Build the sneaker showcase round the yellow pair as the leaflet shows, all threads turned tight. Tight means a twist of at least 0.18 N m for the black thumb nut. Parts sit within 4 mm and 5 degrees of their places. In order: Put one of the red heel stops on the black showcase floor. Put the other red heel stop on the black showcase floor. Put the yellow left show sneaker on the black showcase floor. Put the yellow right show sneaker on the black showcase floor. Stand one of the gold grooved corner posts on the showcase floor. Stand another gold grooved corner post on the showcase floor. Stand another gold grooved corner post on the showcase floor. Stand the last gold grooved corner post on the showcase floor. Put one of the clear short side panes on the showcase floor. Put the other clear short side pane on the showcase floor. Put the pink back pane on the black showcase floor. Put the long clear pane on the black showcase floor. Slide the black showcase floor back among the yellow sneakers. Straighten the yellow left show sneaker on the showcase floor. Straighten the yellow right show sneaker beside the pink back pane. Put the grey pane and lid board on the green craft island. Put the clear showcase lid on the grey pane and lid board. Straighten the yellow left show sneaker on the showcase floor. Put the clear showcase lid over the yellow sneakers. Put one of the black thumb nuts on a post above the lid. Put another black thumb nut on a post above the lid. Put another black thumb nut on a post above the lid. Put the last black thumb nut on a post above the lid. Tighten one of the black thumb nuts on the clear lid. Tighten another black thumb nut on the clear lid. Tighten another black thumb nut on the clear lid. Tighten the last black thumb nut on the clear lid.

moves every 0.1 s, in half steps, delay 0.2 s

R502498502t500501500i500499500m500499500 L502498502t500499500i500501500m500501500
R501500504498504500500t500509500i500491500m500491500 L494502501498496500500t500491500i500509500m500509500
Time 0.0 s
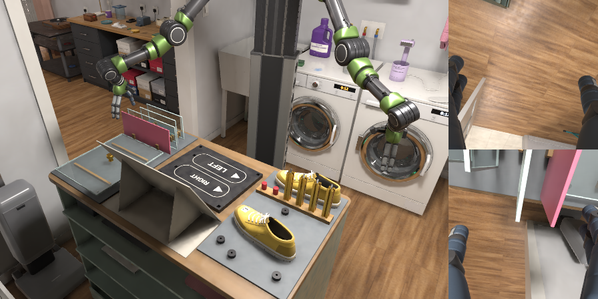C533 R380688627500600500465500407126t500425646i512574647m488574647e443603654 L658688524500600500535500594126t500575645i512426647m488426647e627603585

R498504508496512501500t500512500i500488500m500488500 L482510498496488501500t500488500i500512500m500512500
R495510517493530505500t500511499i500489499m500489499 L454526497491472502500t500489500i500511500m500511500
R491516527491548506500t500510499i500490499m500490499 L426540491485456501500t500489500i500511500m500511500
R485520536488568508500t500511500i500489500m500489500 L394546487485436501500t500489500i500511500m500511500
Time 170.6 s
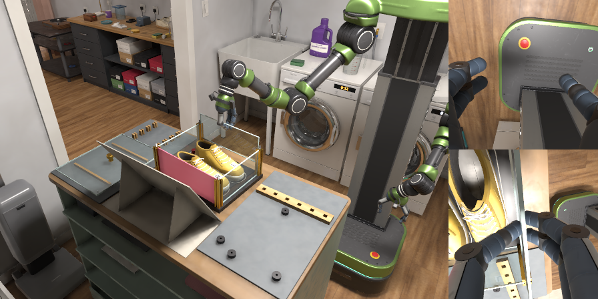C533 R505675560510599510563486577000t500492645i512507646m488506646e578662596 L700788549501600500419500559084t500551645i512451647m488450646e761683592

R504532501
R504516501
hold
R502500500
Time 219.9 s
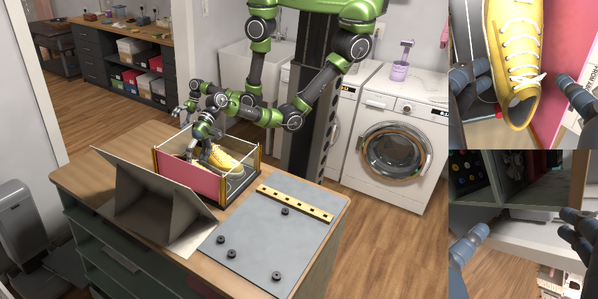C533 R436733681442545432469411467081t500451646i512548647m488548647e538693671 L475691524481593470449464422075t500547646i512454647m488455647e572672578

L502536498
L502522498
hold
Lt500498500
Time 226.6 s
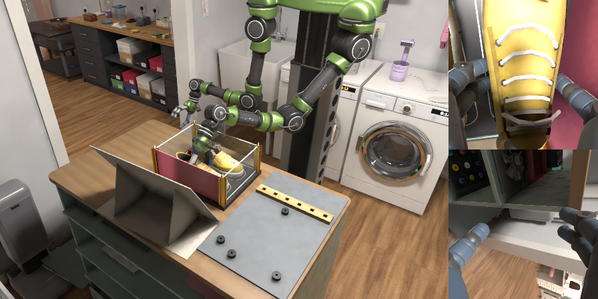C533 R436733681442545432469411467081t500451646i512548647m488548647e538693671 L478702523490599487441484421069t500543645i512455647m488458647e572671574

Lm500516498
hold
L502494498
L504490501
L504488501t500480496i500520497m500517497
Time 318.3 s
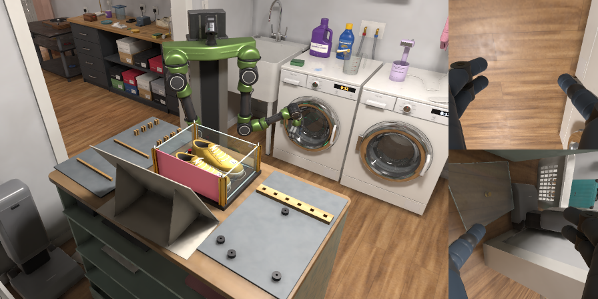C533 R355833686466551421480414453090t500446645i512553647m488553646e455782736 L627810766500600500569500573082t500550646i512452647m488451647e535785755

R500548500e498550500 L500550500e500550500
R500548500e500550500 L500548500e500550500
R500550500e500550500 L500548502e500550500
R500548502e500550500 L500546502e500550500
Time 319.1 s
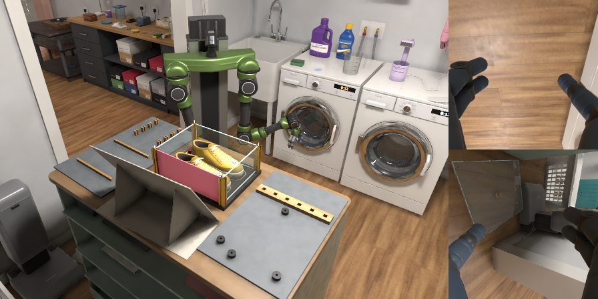C533 R355851686466551421480414453090t500446645i512553647m488553646e455800736 L627827766500600500569500573082t500550646i512452647m488451647e535803755

R500550500e498550500 L500550500e500550500
R500550500e498550500 L500550500e500550500
R500550500e498550500 L500550500e500550500
R500548500e500550500 L500548500e500550500
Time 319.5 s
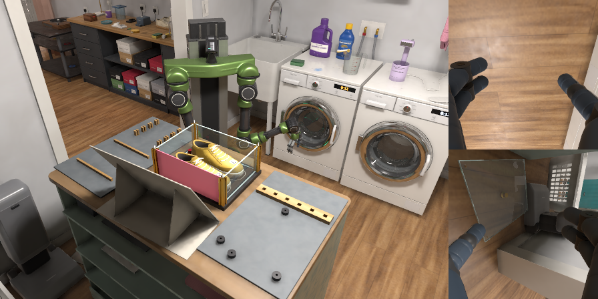C533 R355860686466551421480414453090t500446645i512553647m488553646e455809736 L627836766500600500569500573082t500550646i512452647m488451647e535812755

R500548500e498550500 L500548500e500550500
R500550500e498550500 L500548500e500550500
R500550500e498550500 L500550502e500550500
R500550500e498550500 L500548502e500550500
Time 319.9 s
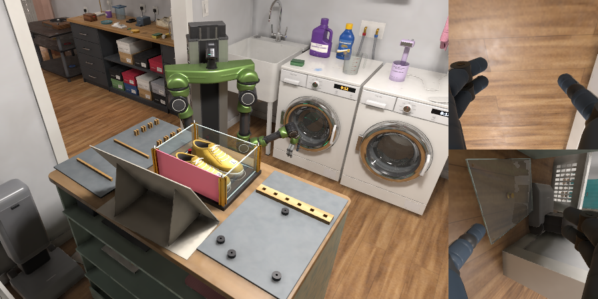C533 R355869686466551421480414453090t500446645i512553647m488553646e455817736 L627845766500600500569500573082t500550646i512452647m488451647e535821755

R500548502e498550500 L500548500e500550500
R500546502e500550500 L500544500e502550500
R500540500e500550500 L500538500e504550501
R500530500e500542500 L500530500e504542501
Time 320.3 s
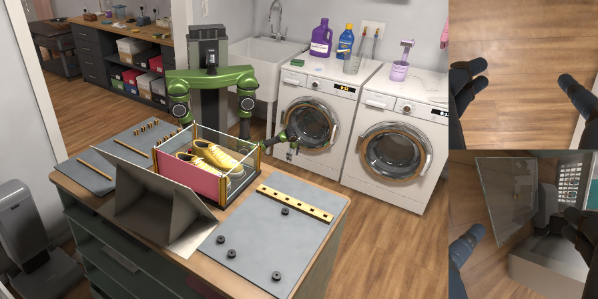C533 R355878686466551421480414453090t500446645i512553647m488553646e455826736 L627854766500600500569500573082t500550646i512452647m488451647e535830755

R500520500e500528500 L500520500e502528500
hold
hold
hold
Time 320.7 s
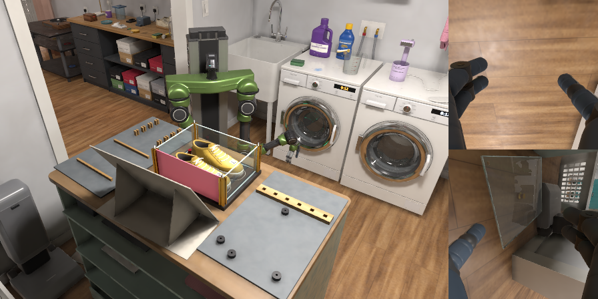C533 R355883686466551421480414453090t500446645i512553647m488553646e455834736 L627859766500600500569500573082t500550646i512452647m488451647e536837755

R493514496498500502500
R482528490493500503500
R465554481487500505500
R450576474480500508500
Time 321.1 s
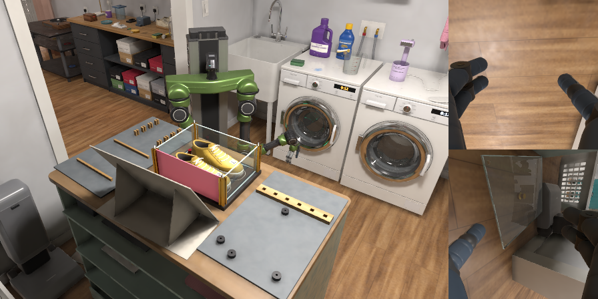C533 R355883686466551421480414453090t500446645i512553647m488553646e455834736 L627859766500600500569500573082t500550646i512452647m488451647e536838755

R441592468476500509500
R435598467473500511500
R436598465475502511500
R442594464478502510500
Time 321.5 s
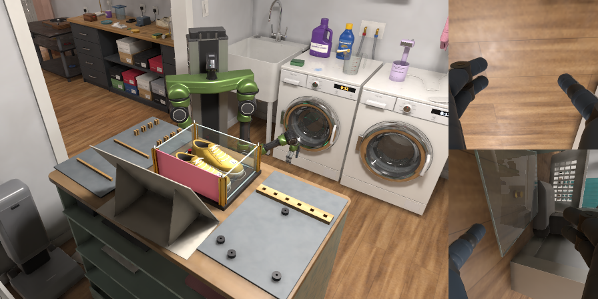C533 R346897680464538415485408465090t500446645i512553647m488553646e447836734 L627859766500600500569500573082t500550646i512452647m488451647e536838755

R454578462485502505500
R467562461
R478542459498500502500
R482528458
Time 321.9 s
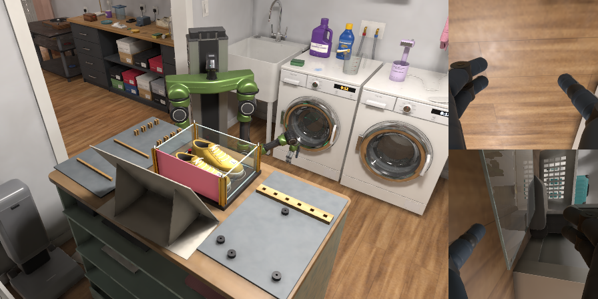C533 R336911674462525411490403477090t500446645i512553647m488553646e430838732 L627859766500600500569500573082t500550646i512452647m488451647e536838755

R482516458
R482506458
R482502458
R482500460
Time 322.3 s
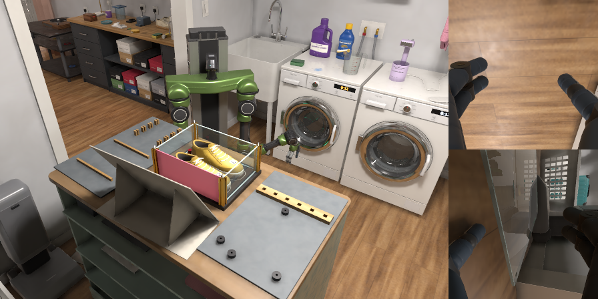C533 R332917666462524411491403478090t500446645i512553647m488553646e420837729 L627859766500600500569500573082t500550646i512452647m488451647e536838755

R485500462
R486500469
R492500478
hold
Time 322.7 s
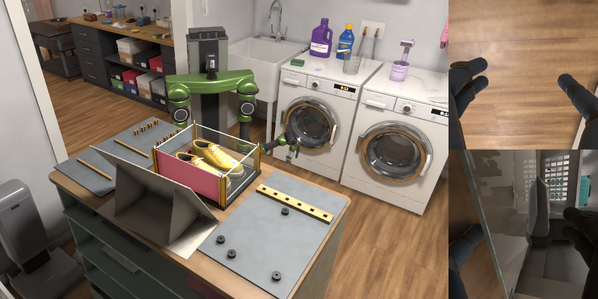C533 R329918659462524411490403478090t500446645i512553647m488553646e415836727 L627859766500600500569500573082t500550646i512452647m488451647e536838755

hold
hold
R497498495t500504500i500496500m500495500
R496500491t500505500m500494500
R494500491t500505500i500495500m500494500
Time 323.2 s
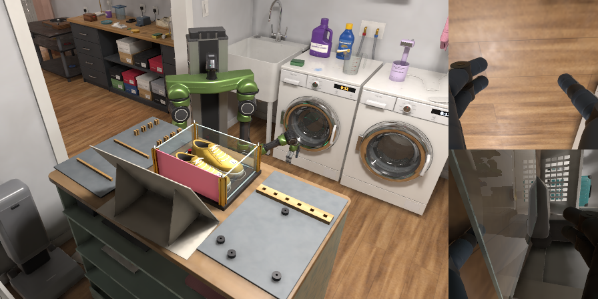C533 R328918657462524411490403478089t500446645i512553647m488553646e413836726 L627859766500600500569500573082t500550646i512452647m488451647e536838755

R495500493t500505500i500495500m500494500
Rt500505500i500495500m500494500
Rt500505500i500495500m500495500
Rt500505500i500495500m500495500
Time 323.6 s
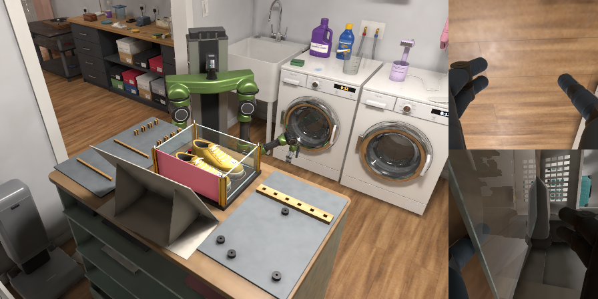C533 R327918655462524411490403478077t500453645i512547647m488545646e412835725 L627859766500600500569500573082t500550646i512452647m488451647e536838755

Rt500499500i500495500m500495500
Rt500498500i500495500m500495500
Ri500495500m500495500
Ri500495500m500495500
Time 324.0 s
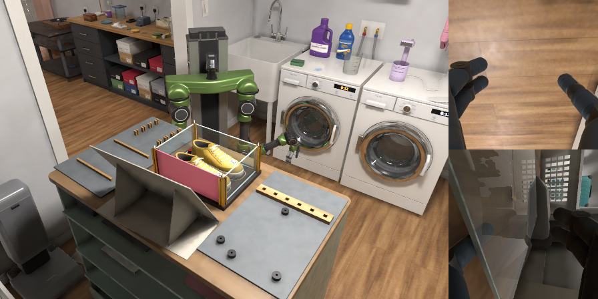C533 R327918655462524411490403478068t500455645i512541647m488539646e411835725 L627859766500600500569500573082t500550646i512452647m488451647e536838755

Ri500495500m500495500
Ri500495500m500495500
Ri500495500m500495500
Ri500495500m500495500
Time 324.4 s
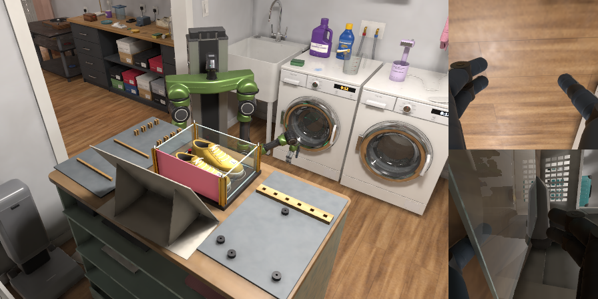C533 R327918655462524411490403478064t500454645i512536647m488534646e411835725 L627859766500600500569500573082t500550646i512452647m488451647e536838755

Ri500495500m500495500
Ri500495500m500495500
Ri500495500m500495500
Ri500495500m500495500
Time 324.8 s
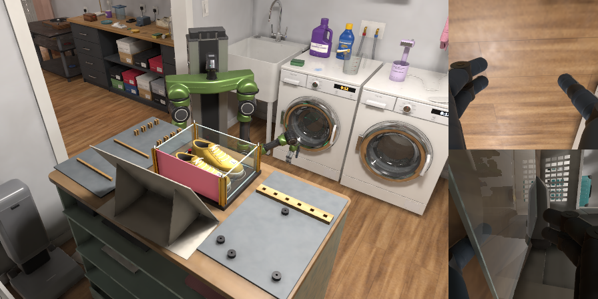C533 R327918655462524411490403478058t500454645i512530647m488528646e411835725 L627859766500600500569500573082t500550646i512452647m488451647e536838755

Ri500495500m500495500
Ri500495500m500495500
Ri500495500m500496500
Ri500495500m500496500
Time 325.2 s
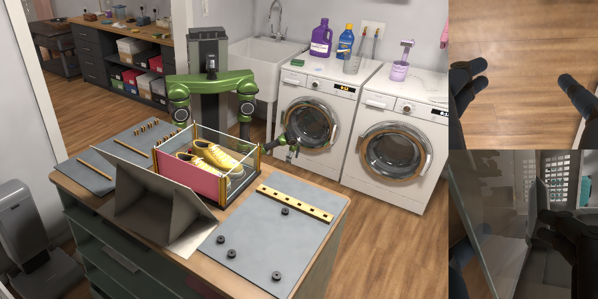C533 R327918655462524411490403478052t500454645i512524647m488522646e411835725 L627859766500600500569500573082t500550646i512452647m488451647e536838755

Ri500495500m500496500
Ri500495500m500496500
Ri500495500m500496500
Ri500494500m500496500
